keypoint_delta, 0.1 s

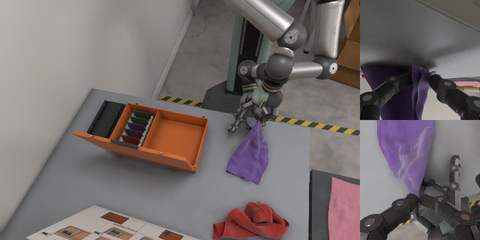R 220 748 495, -8 99 -9, -87 -3 48, 0, tips 0 -11 144, 23 77 145, 0 7 145, -23 77 145. L 230 859 518, 11 61 -78, 99 1 14, 17, tips 0 20 144, 23 -99 132, 0 -15 145, -23 -99 133. Base. Camera 896, -7 83 55, 100 9 0

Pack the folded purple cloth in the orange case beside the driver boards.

R500500500t500508497i500500500m500491496r500500500 L500500500495500500504500501t500498501i500497497m500500501r500496496 B500500500
